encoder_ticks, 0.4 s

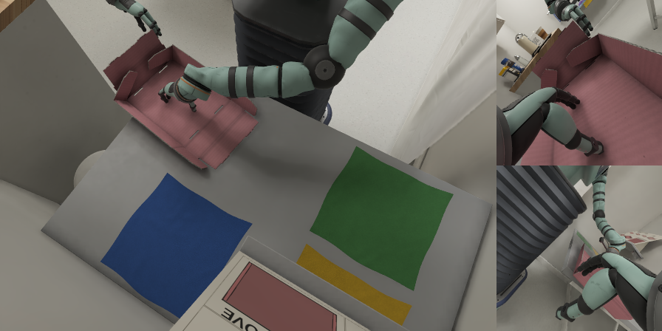R joints -16 43 15 93 139 -111 -61, 243 -384 845, 5 35 -94, 14 93 35, 70, tips 13 -2 104, 17 81 105, 4 81 105. L joints 53 1 -63 62 76 -57 -13, 400 -165 814, 1 -2 -100, -7 100 -2, 75, tips 14 3 104, 18 -86 105, 3 -85 105. Torso joints 315. Base. Camera 718 282 1598, -30 -21 -93, -51 86 -3
1867,2533,2222,3110,3630,784,1355,70,13,-2,104,17,81,105,4,81,105,2649,2062,1335,2754,2918,1402,1895,75,14,3,104,18,-86,105,3,-85,105,315,0,0,2048

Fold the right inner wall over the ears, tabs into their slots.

2041,2571,2167,2960,3596,790,1383,70,13,-2,104,17,81,105,3,80,105,2649,2056,1330,2737,2918,1400,1893,75,14,3,104,18,-86,105,4,-84,106,314,0,0,2048
